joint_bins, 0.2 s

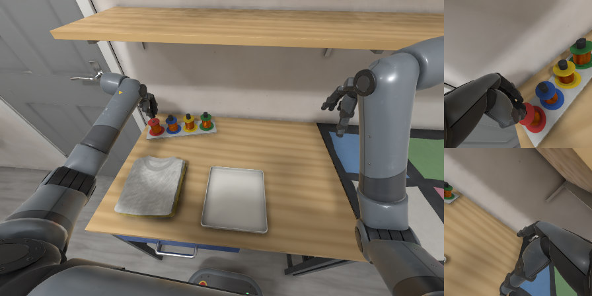R joints 34 25 -1 122 24 -115 23, 556 -252 1092, 0 0 -100, 100 0 0, 96, tips 17 -13 122, 29 106 123, 6 107 125, -18 107 121. L joints 35 43 -10 75 41 -70 9, 700 424 924, -1 -1 -100, -100 -3 1, 12, tips 16 -33 123, 25 -62 124, 6 -62 124, -14 -43 57. Torso joints 649. Base. Head 9 49. Camera 128 12 1401, 65 10 -75, 15 -99 0

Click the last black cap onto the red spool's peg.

128 128 128 128 128 128 128 255 128 128 128 128 128 128 128 128 128 128 128 128 129 126 127 120 124 134 130 0 128 129 128 128 128 128 128 128 128 128 128 128 128 128 128 128 128 128
